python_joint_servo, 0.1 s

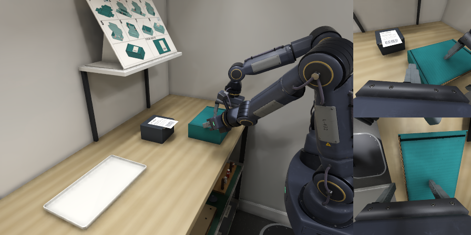R joints -63 36 -56 96 9 57 -82, 470 -99 73, 15 0 -99, 99 -2 15, 90. L joints -25 20 -2 123 -148 17 131, 516 34 92, 78 -35 -52, -43 -90 -4, 0. Torso joints 372. Base. Camera 233 865 528, 41 -81 -42, -89 -45 -1
right.servo_j([-1.092, 0.627, -0.984, 1.683, 0.160, 1.003, -1.434])
right.gripper.move(0.090)
left.servo_j([-0.429, 0.352, -0.031, 2.140, -2.580, 0.299, 2.285])
left.gripper.move(0.000)
torso.move(0.372)
base.move(0.000, 0.000, 0.000)

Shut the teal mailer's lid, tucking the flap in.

right.servo_j([-1.098, 0.609, -1.012, 1.627, 0.157, 1.086, -1.450])
right.gripper.move(0.050)
left.servo_j([-0.466, 0.335, -0.087, 2.156, -2.655, 0.361, 2.118])
left.gripper.move(0.026)
torso.move(0.373)
